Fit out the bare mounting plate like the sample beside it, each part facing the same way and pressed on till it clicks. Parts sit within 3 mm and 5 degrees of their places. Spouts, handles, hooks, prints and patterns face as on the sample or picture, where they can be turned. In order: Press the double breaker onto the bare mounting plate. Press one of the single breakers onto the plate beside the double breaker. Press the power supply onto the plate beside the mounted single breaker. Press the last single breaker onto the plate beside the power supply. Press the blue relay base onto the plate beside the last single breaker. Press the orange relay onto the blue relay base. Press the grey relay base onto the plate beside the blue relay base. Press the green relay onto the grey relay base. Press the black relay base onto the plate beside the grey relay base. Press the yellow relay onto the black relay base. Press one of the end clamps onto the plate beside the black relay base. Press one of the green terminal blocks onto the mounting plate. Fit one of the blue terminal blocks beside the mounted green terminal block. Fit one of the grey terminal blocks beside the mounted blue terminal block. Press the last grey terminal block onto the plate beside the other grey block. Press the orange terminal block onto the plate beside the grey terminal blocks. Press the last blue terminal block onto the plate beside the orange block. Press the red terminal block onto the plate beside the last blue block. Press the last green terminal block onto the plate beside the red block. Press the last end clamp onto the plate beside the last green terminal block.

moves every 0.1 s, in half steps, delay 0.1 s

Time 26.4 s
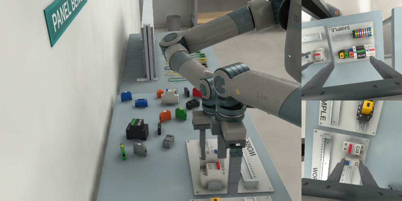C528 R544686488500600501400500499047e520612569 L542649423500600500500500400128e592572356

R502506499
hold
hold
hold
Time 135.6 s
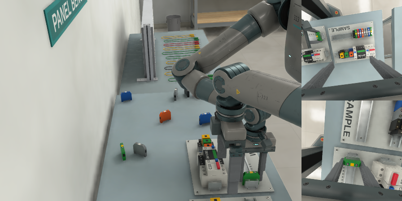C528 R575701476500600499400500500054e530629548 L542649424500600500500500400128e592572356

hold
R501502504502500499522
R501500504
R501498504
R503488501
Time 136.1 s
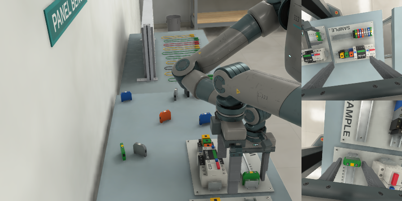C528 R575702476500600500400500500076e530630548 L542649424500600500500500400128e592572356

R503468501
R503444501
R501418504
R499402509
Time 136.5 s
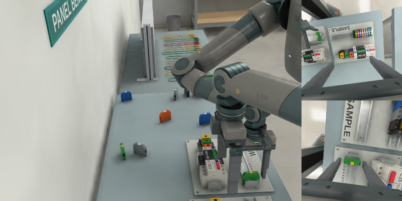C528 R575696476500600500400500500076e528626547 L542649424500600500500500400128e592572356

R488400529500498500500
R472410559500494500500
R454434600500492500500
R438458637502490499500e463448648
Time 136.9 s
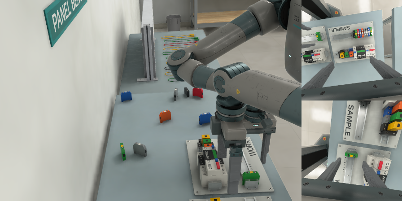C528 R572681481500600499400500498076e523617553 L542649424500600500500500400128e592572356

R434480662502488499500e474452682
R435494672502486499500e489454698
R442504676500486500500
R447510676501486502500
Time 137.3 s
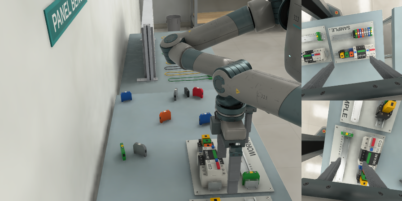C528 R562678506500600500400500492076e520610584 L542649424500600500500500400128e592572356

R453516676501486502500
R461520676502486499500e569460711
R467524676502486499500e587458701
R474526676502486499500e604454696
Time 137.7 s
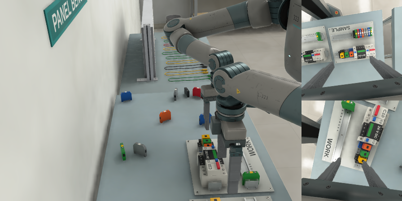C528 R554681534500600500401500484076e530604618 L542649424500600500500500400128e592572356

R480528676501486502500e622452686
R486528674501486502500
R494528666501488502500
R499526649502488499500
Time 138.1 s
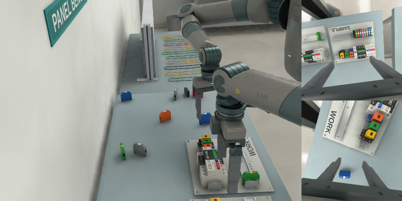C528 R550685562500600499403499476076e551597647 L542649424500600500500500400128e592572356

R502524613
R503522575502494499500
R501516537
hold
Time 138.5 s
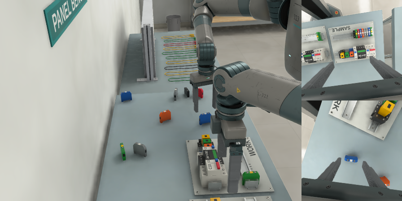C528 R551689580500600500404500472076e565593659 L542648424500600500500500400128e592572356

hold
hold
hold
hold
hold
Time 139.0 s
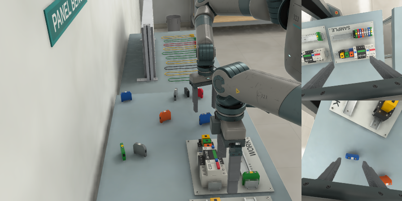C528 R551690581500600500404500471076e565593659 L542649424500600500500500400128e592572356

R503498495
hold
hold
hold
R502500499
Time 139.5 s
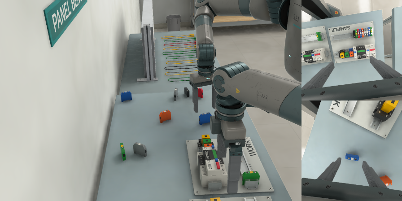C528 R551690580500600500404500471076e565594659 L542649424500600500500500400128e592572356

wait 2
R502518499
R502536499500502500500
R502556499
R502564499
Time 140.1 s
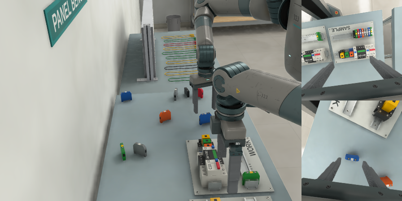C528 R551694580500600500404500472076e564596658 L542649424500600500500500400128e592572356

R502558499
R502546499e488518489
R502526499
R502512499
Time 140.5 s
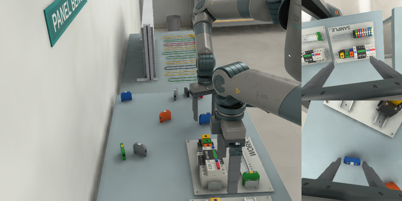C528 R551703580500600500404500472076e562600656 L542649424500600500500500400128e592572356

hold
hold
hold
R503498501500500500460
R503498501500500500460
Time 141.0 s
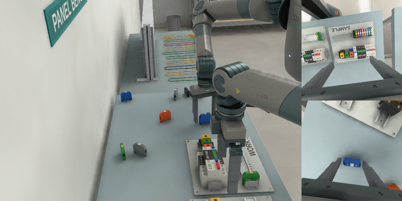C528 R550704580500600500404500472076e562600656 L542649424500600500500500400128e592572356

R503498501500500500460
R502498499500500500490
R502488499500500500490
R501470497500500500490
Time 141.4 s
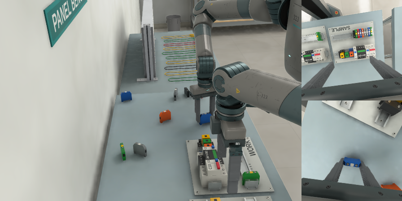C528 R551704580500600500404500472054e562600656 L542649424500600500500500400128e592572356

R496448480501502502500
R491430452501504502500
R487420414500506500500
R484414377500510500500e393500412
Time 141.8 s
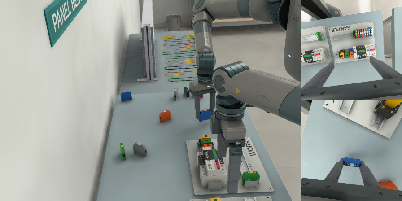C528 R550696576499600500404499473054e559598653 L542648424500600500500500400128e592572356

R488416351500512500500e370504380
R495418338500512500500e363506352
R508428332500514500500e368510336
R520440330500514500500e381516322
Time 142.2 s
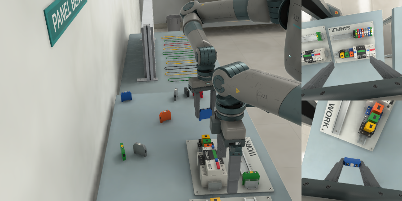C528 R547683553500600500402500480054e538599632 L542649424500600500500500400128e592572356

R532454330498514501500e397520308
R541466332498514501500e415524303
R552476333498514501500e433528295
R565484333500514500500e450532289
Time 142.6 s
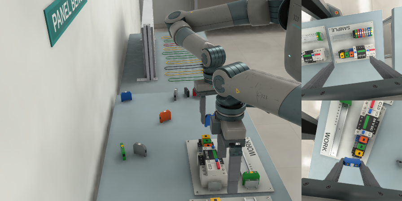C528 R551675526499600500401500487054e522602601 L542649424500600500500500400128e592572356

R577494331498514501500e472540284
R590506333498514501500e495548284
R593526343498512501500e516560300
R593550362497510499500e534566328
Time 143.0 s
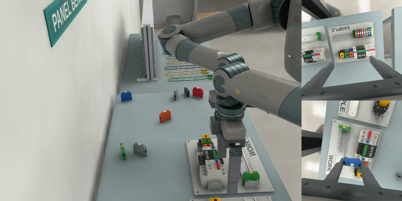C528 R563675499499600501400499495054e519610565 L542649424500600500500500400128e592572356

R574570397497508499500
R549584436
R524588471
R508584493
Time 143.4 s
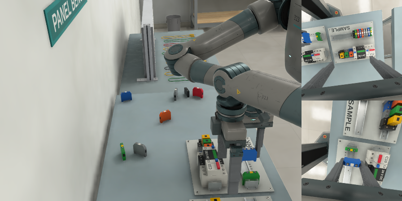C528 R574686482500600501400500500054e525620550 L542649424500600500500500400128e592572356

R503568501
hold
R503518501
hold
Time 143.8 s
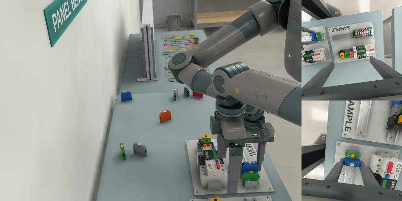C528 R575696481500600500400500500054e527625551 L542649424500600500500500400128e592572356

hold
hold
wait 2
R501498504
R499498504
